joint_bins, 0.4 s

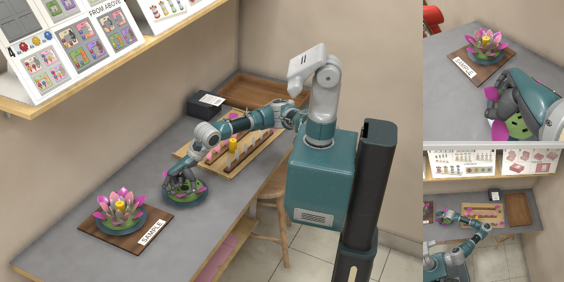R joints 48 57 -58 118 66 -57 53, 475 -73 46, -23 45 -87, 97 22 -14, 20, tips 17 22 107, 17 69 108, 6 45 63, -10 43 56, -22 41 51. Torso joints 648. Base. Camera -10 1113 1125, 25 -79 -56, -95 -30 0

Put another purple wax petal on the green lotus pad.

105 144 134 135 123 173 119 13 128 128 128 128 128 128 128 128 128 128 128 128 128 128 128 128 128 128 128
